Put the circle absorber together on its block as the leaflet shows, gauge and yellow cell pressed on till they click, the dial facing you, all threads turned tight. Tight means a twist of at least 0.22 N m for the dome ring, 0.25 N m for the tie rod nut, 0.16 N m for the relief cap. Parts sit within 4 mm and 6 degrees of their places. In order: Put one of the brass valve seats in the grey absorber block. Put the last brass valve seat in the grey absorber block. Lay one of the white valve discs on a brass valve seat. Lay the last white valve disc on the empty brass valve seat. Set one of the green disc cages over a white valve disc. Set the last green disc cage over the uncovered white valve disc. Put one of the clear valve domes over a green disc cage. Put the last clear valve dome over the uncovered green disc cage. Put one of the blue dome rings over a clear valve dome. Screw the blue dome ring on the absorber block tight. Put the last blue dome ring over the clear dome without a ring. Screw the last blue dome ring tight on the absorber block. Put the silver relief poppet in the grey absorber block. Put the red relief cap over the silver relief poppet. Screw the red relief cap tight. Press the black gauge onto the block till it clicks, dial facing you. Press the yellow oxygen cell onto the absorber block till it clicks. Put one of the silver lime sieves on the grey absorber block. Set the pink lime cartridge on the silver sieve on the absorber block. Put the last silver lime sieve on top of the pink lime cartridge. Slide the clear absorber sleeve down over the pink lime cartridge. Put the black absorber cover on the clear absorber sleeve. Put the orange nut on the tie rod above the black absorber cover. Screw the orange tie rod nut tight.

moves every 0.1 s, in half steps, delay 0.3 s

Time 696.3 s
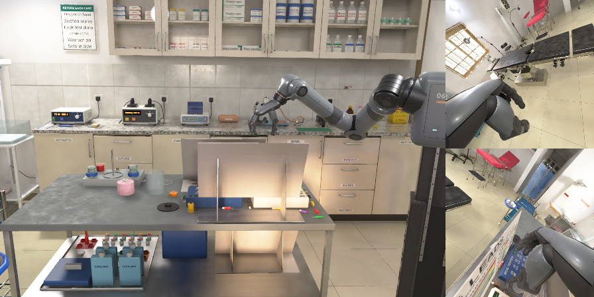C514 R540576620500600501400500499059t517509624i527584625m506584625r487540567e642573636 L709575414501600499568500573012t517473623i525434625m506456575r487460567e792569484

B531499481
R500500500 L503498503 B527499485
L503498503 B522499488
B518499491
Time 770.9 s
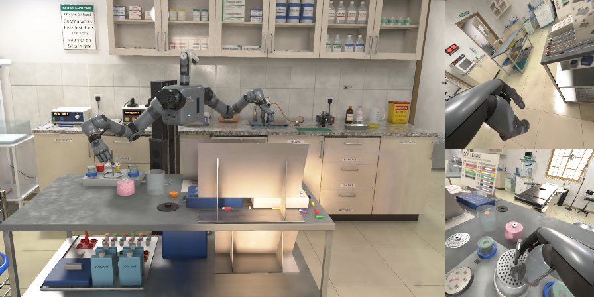C514 R354640715542589517524507403007t518530624i525562625m506545566r487542559e363616808 L575610867501600501427500569012t517473623i525434625m506456575r487460567e510604948

R501532501
R500522500
hold
R500502500t501505499
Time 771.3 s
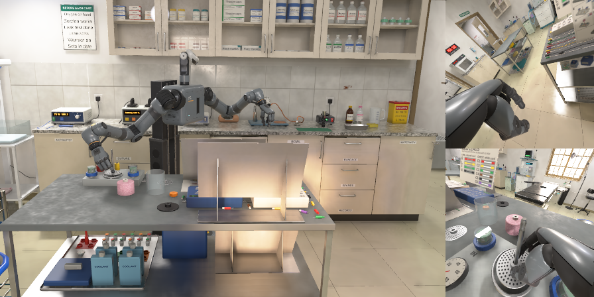C514 R354650715542589517524507403007t518530624i525562625m506545566r487542559e365618809 L575610867501600501427500569012t517473623i525434625m506456575r487460567e510604948

hold
Rt501506498i499493497
Rt501505499i500495498
Rt500502500i500498500
Rt500499500i500501500
Ri500501500
Rt500498500i500502500
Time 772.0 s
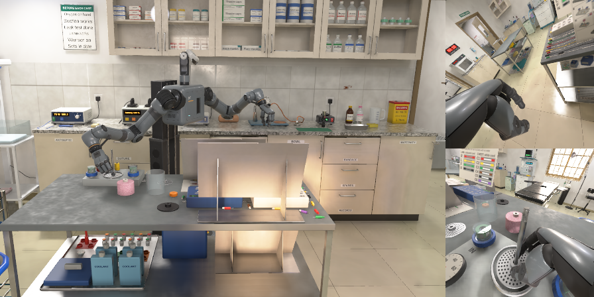C514 R354652715542589517524507403009t518529624i525563625m506545566r487542559e365619809 L575610867501600501427500569012t517473623i525434625m506456575r487460567e510604948

Rt500497500i500503500
Rt500493500i501506500m500500501r500500501
Rt499492500m500499505r500499504
Rt499493500m500499506r500499505
Rt499495500m500500506r500499505
R500496500t499497500m500500504r500500504e506506497
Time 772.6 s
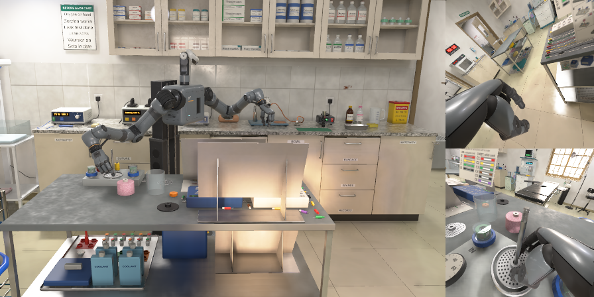C514 R354652715542589517524507403016t518524623i525568625m506544568r487541560e365619809 L575610867501600501427500569012t517473623i525434625m506456575r487460567e510604948

R500474500t499499500e500500497
R500448500t499503500
R500432500t500504500m500500501
R500426500
